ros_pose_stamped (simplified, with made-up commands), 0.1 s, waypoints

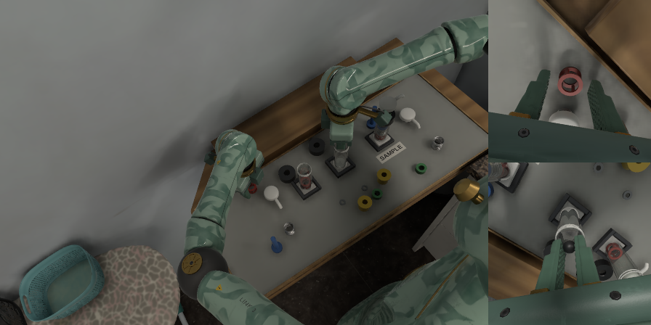R 474 -61 146, -1 0 -100, -76 64 1, 13. L 549 173 41, -1 1 -100, 49 -87 -1, 46. Base. Camera 113 248 978, 48 -9 -87, -50 -84 -19
right_pose: {position: {x: 0.4736, y: -0.0607, z: 0.1459}, orientation: {x: 0.421, y: -0.907, z: -0.003, w: 0.006}}
right_gripper: {position: 0.0134}
left_pose: {position: {x: 0.5493, y: 0.1730, z: 0.0412}, orientation: {x: -0.967, y: -0.256, z: 0.001, w: 0.006}}
left_gripper: {position: 0.0456}
base: {forward: 0.0000, left: 0.0000, turn_left: 0.000}

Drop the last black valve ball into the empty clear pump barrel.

right_pose: {position: {x: 0.4734, y: -0.0614, z: 0.1434}, orientation: {x: 0.421, y: -0.907, z: -0.001, w: 0.004}}
right_gripper: {position: 0.0102}
left_pose: {position: {x: 0.5498, y: 0.1731, z: 0.0367}, orientation: {x: -0.965, y: -0.262, z: -0.002, w: 0.006}}
base: {forward: 0.0001, left: 0.0000, turn_left: 0.001}
